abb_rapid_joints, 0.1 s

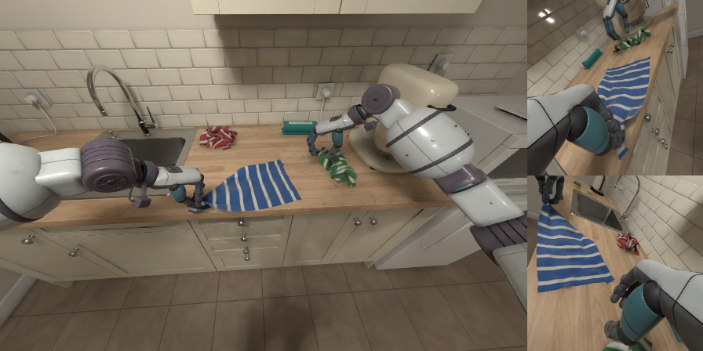R joints 68 50 -31 100 80 -80 -24, 727 -281 1022, -1 0 -100, 56 83 0, 36, tips 21 30 153, 30 86 154, 6 86 155. L joints 115 70 -104 133 67 -46 26, 551 182 991, 0 0 -100, -71 70 0, 0, tips 20 -49 154, 30 -60 154, 5 -63 154. Torso joints 483. Base. Head -5 45. Camera 195 -7 1449, 70 -6 -71, -9 -100 0
T_ROB_R: MoveAbsJ [67.7,50.1,-31.3,99.8,80.5,-79.9,-23.6], vmax, fine, tool0;
T_ROB_R: g_MoveTo 35.7;
T_ROB_R: Set_thumb [21.3,30.1,152.9];
T_ROB_R: Set_index [29.9,86.0,154.1];
T_ROB_R: Set_middle [5.8,86.2,154.7];
T_ROB_L: MoveAbsJ [114.8,70.1,-103.7,132.6,67.3,-46.5,25.7], vmax, fine, tool0;
T_ROB_L: g_MoveTo 0.0;
T_ROB_L: Set_thumb [20.3,-49.5,153.5];
T_ROB_L: Set_index [30.0,-59.5,153.9];
T_ROB_L: Set_middle [5.5,-62.7,153.8];
Set_torso [482.6];
Set_base [0.0,0.0,0.0];
Set_head [-4.9,45.0];

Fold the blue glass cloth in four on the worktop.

T_ROB_R: MoveAbsJ [66.9,50.4,-31.2,102.2,79.8,-79.5,-21.3], vmax, fine, tool0;
T_ROB_R: Set_thumb [21.5,30.3,152.9];
T_ROB_R: Set_index [29.9,86.2,154.2];
T_ROB_R: Set_middle [5.8,86.0,155.0];
T_ROB_L: MoveAbsJ [114.8,70.2,-103.7,132.7,67.3,-46.5,25.8], vmax, fine, tool0;
T_ROB_L: Set_thumb [26.0,-85.9,136.7];
T_ROB_L: Set_index [28.1,-37.3,142.7];
T_ROB_L: Set_middle [6.9,-51.8,148.4];
Set_base [0.1,0.0,0.0];
